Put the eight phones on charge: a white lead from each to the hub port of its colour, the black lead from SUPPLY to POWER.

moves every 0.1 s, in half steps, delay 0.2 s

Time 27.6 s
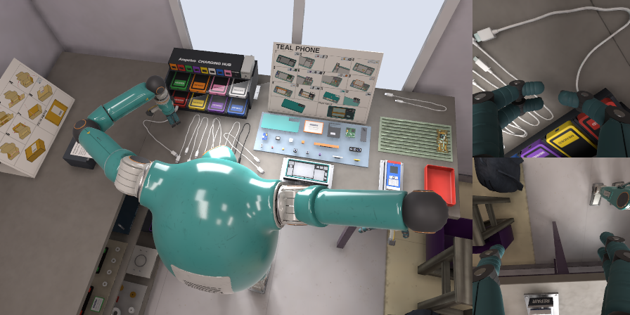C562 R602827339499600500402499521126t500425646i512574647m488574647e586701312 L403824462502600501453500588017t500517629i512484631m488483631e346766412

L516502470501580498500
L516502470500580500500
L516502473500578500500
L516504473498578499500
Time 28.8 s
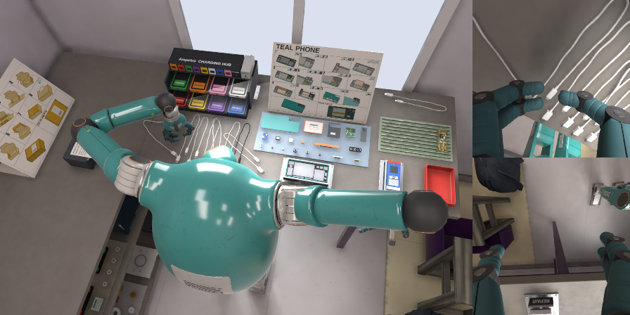C562 R602827339499600500402499521126t500425646i512574647m488574647e586701312 L414827441500600498597500526017t500517629i512484631m488483631e346764412

L508524486501542498500
L503522495500528500500
L500514500500514500500
hold
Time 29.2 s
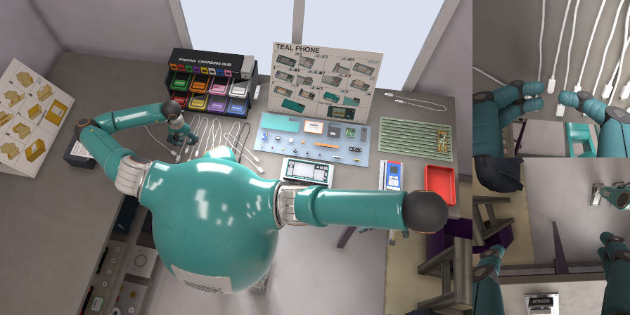C562 R602827339499600500402499521126t500425646i512574647m488574647e586701312 L417831436500600498598500483017t500517629i512484631m488483631e347766413

hold
hold
L501518498500500500500m500501500
L502538497500502500500
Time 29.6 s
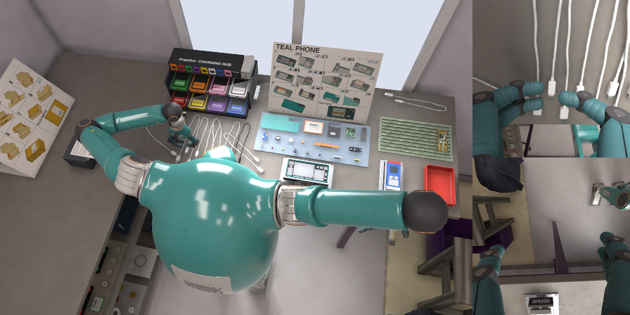C562 R602827339499600501402499521126t500425646i512574647m488574647e586701312 L417833436500600498597500476017t500517629i512484631m488483631e348767413

L500542496
L499534497500502500500
L500520500
hold
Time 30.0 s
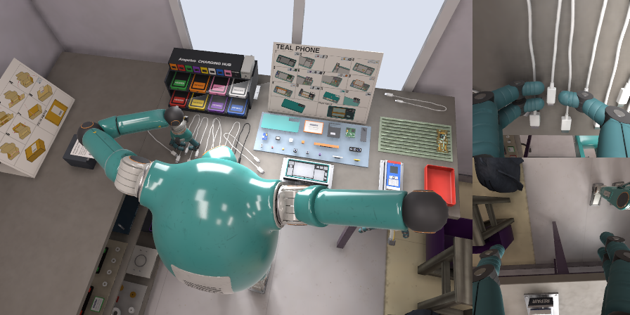C562 R602827339499600500402499521126t500425646i512574647m488574647e586701312 L417840436499600498597500475016t500517629i512484631m488484631e348770412

Li500501500
hold
Lt500496500i500504500m500504500
L500504500t500495500i500505500m500505500
Lm500505500
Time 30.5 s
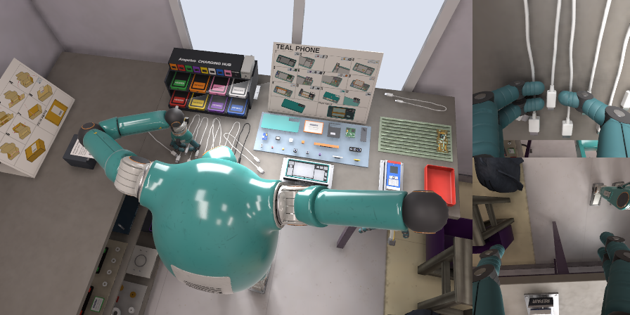C562 R602827339499600500402499521126t500425646i512574647m488574647e586701312 L418842436499600498597500475016t500517629i512484630m488484631e349772412

L500504500t500496500i500505500m500505500
Lt500502500i500504500m500500499
Li500504501m500499500
Li500504501m500499500
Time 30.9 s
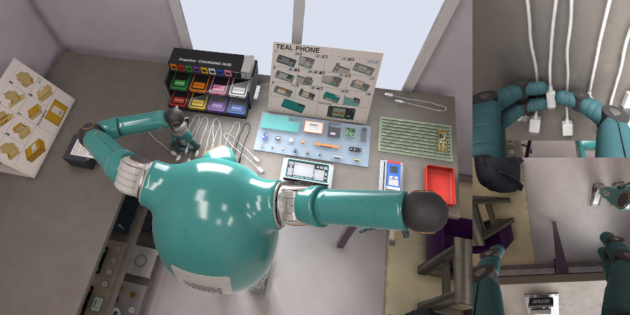C562 R602827339499600500402499521126t500425646i512574647m488574647e586701312 L417842436499600498597500475008t500513629i512488630m488488631e349772412

Li500504500
Lt500498499i500501499m500501499
Lt500495498i500502498m500503499
L500502500t500496499i500501499
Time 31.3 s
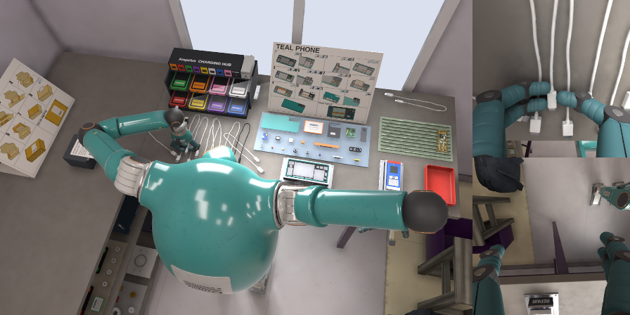C562 R602827339499600500402499521126t500425646i512574647m488574647e586701312 L417842436499600498597500475008t500515629i512491631m488488630e349772412

L500492500
L500480500
L500474500t500497499i500502499
L500476500t500496499i500503499m500503499
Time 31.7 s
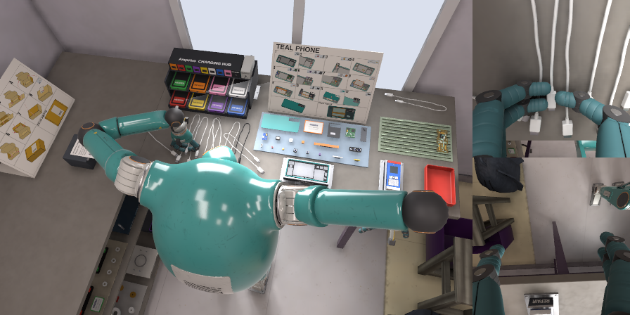C562 R602827339499600500402499521126t500425646i512574647m488574647e586701312 L417841436499600498597500475006t500513629i512491630m488489630e349771412

L500486500t500496498m500504499
Lt500495497i500504498m500504498
Li500505498m500505498
Lt500494497
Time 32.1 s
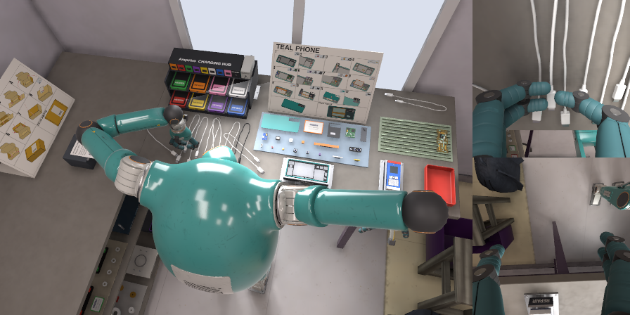C562 R602827339499600501402499521126t500425646i512574647m488574647e586701312 L418837436500600498597500475005t500512629i512491630m488489630e348769413

L501498503500498500500i500506497m500506497
L503488511500488500500t500493496
L504478521500474500500
L505466531500454500500t500492495i500507496m500507496
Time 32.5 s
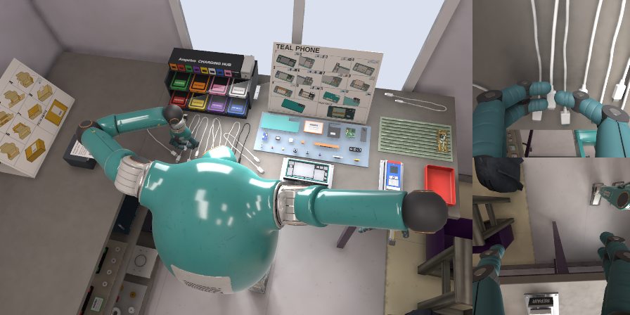C562 R602827339499600501402499521126t500425646i512574647m488574647e586701312 L418836436500600498597500476005t500512629i512492631m488489630e348769413

L505458538500438500500
L506456541500430500500
L505460538502426501500t500490494i500508495m500508496
L502462536502424501500e508486514
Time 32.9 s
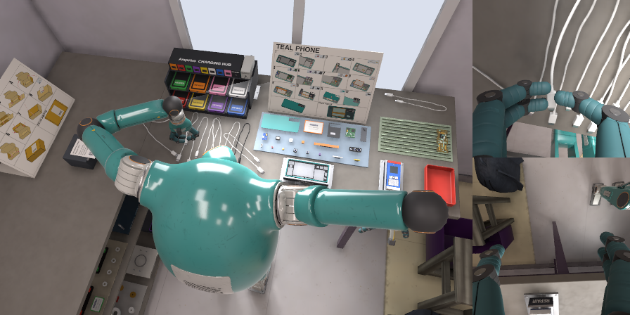C562 R602827339499600501402499521126t500425646i512574647m488574647e586701312 L419829442501600498600500508005t500512629i512492631m488489630e349767415

L495466536502424501500t500489494i500509495m500509496
L487472537502424501500
L481478535502422501500t500488493i500510494m500510495
L476486532502422501500
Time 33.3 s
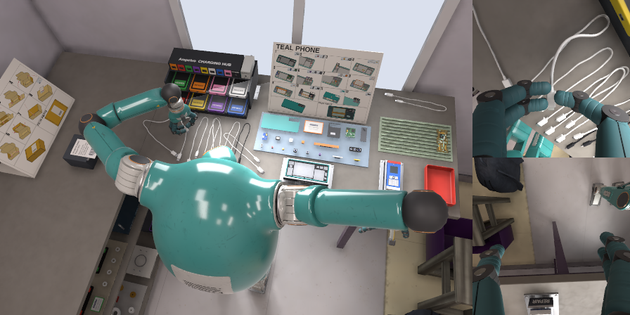C562 R602827339499600500402499521126t500425646i512574647m488574647e586701312 L419821450501600500580499560005t500512629i512492631m488489630e351765418

L470492531502424501500t500488492i500511493m500512493
L465498528502424501500
L462502524502424501500
L464504525502424501500
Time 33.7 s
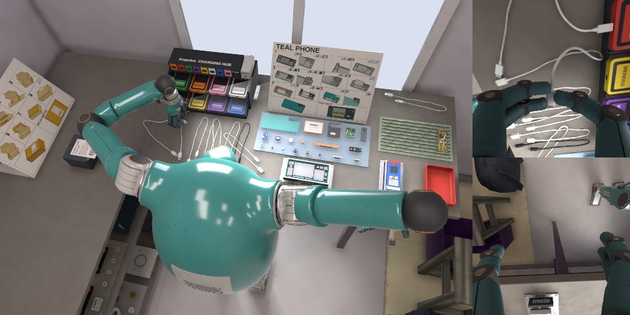C562 R602827339499600501402499521126t500425646i512574647m488574647e586701312 L414817458501600501533498594004t500512629i512492631m488489631e350764417

L466504529501424503500t500490494i500504499m500516491
L468506534501424503500
L474508540501424503500t500494499m500518488
L482508545501424503500
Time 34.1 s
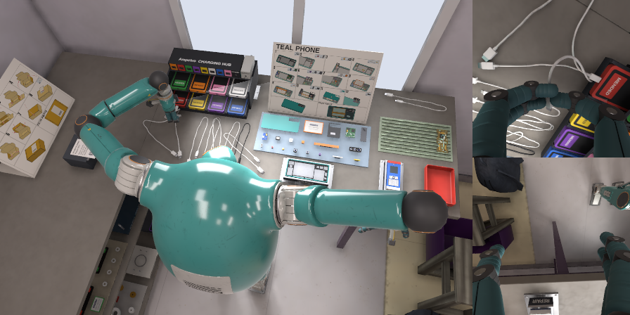C562 R602827339499600501402499521126t500425646i512574647m488574647e586701312 L406818464499600502475498597000t500506625i512500626m488486634e349764415

L488508551502424501500t500495500i500504499m500518486
L498508557502424501500
L505510561501428503500
L510510564501442503500t500496501m500519485
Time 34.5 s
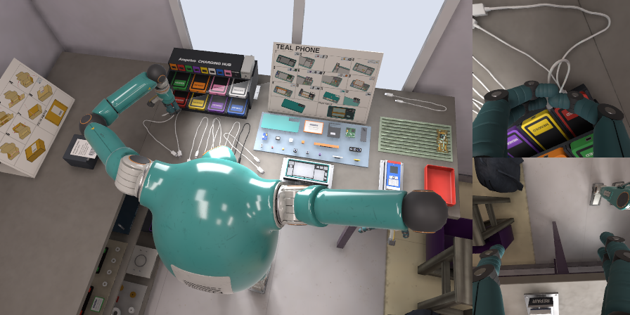C562 R602827339499600500402499521126t500425646i512574647m488574647e586701312 L401819474497600501426497568000t500505625i512500626m488487635e352766418

L513508564501458503500
L511506551502476501500
L509504536t500496502m500519484
L504502521
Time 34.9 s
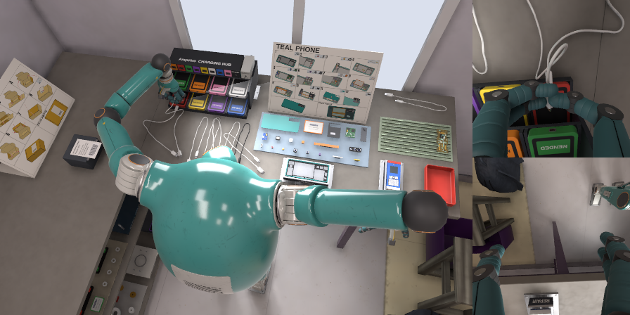C562 R602827339499600500402499521126t500425646i512574647m488574647e586701312 L403821488496600499404496529000t500505625i512500626m488487635e364768426

Lt500496501m500520482
hold
hold
hold
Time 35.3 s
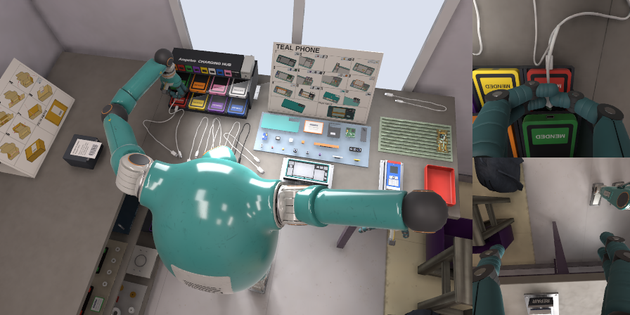C562 R602827339499600500402499521126t500425646i512574647m488574647e586701312 L404822493496600500403496525000t500507627i512500627m488487635e368768429

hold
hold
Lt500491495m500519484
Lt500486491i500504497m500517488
